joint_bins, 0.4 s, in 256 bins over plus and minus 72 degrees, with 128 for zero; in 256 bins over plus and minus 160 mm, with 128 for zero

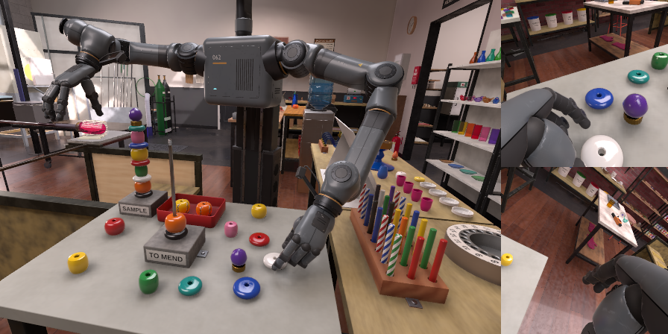R joints 49 87 -43 111 -109 63 -138, 552 -249 308, 0 0 -100, 100 0 0, 96, tips 17 -13 122, 29 106 123, 6 107 125, -18 107 121. L joints 19 79 -68 90 -5 5 122, 516 354 30, 2 -49 -87, -98 -16 7, 41, tips 17 -6 124, 27 -85 125, 6 -43 75, -13 -40 66. Torso joints 790. Camera 1005 491 401, -86 -40 -31, -43 90 3

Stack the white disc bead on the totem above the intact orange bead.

128 128 128 128 128 128 128 255 128 128 128 128 128 128 128 128 128 128 128 128 126 122 129 125 128 126 125 110 128 128 128 128 128 128 128 128 128 128 128 128 128
